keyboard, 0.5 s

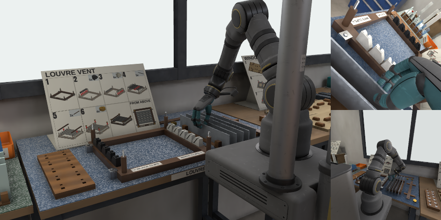R 136 364 1122, 0 100 0, -86 0 -51, 12, tips 12 27 104, 20 52 105, 5 52 105. Base. Camera 421, 0 26 96, 100 1 0

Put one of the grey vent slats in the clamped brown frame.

> f1 x12 thumb 1 4 0 index 0 -7 0 middle 0 -7 0
